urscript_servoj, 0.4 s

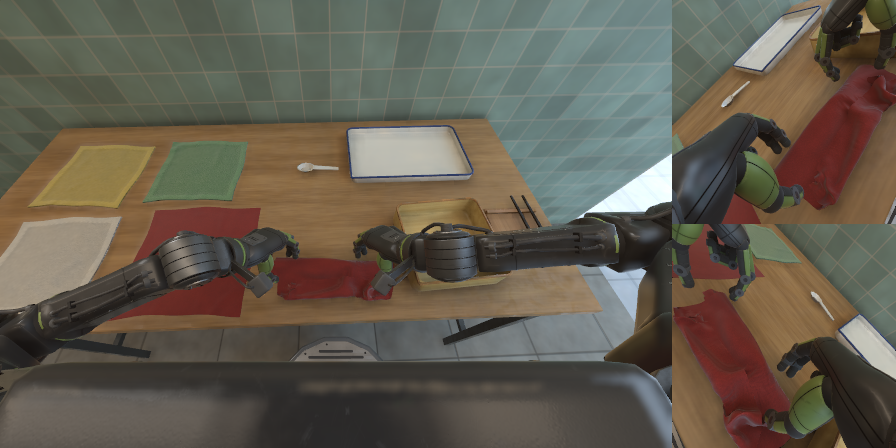R joints 70 51 -102 141 27 -62 75, 315 -76 64, -6 11 -99, 86 51 0, 51, tips 15 14 124, 24 79 125, 6 79 125, -10 40 66, -21 39 59. L joints 21 55 -49 144 32 -71 47, 309 117 67, -6 -14 -99, -89 46 -1, 50, tips 15 -14 125, 24 -79 125, 6 -79 126, -10 -40 66, -22 -39 59. Torso joints 441. Base. Head 0 57. Camera 91 0 577, 54 0 -84, 0 -100 0
servoj([1.2139, 0.8906, -1.7756, 2.4533, 0.4702, -1.0902, 1.3018]) # right
rq_move(121) # right
set_thumb([0.015, 0.014, 0.124]) # right
set_index([0.024, 0.079, 0.125]) # right
set_middle([0.006, 0.079, 0.125]) # right
set_ring([-0.010, 0.040, 0.066]) # right
set_little([-0.021, 0.039, 0.059]) # right
servoj([0.3581, 0.9536, -0.8515, 2.5053, 0.5531, -1.2315, 0.8132]) # left
rq_move(122) # left
set_thumb([0.015, -0.014, 0.125]) # left
set_index([0.024, -0.079, 0.125]) # left
set_middle([0.006, -0.079, 0.126]) # left
set_ring([-0.010, -0.040, 0.066]) # left
set_little([-0.022, -0.039, 0.059]) # left
set_torso([0.441])
set_base([0.000, 0.000, 0.0000])
set_head([-0.0016, 0.9987])

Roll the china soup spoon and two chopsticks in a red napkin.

servoj([1.1523, 0.7925, -1.7360, 2.4604, 0.3757, -1.3235, 1.5461]) # right
rq_move(120) # right
set_index([0.024, 0.080, 0.125]) # right
servoj([0.3300, 0.8620, -0.8594, 2.5152, 0.3725, -1.3953, 1.0293]) # left
set_index([0.024, -0.080, 0.125]) # left
set_little([-0.022, -0.040, 0.059]) # left
set_base([0.000, 0.000, 0.0001])
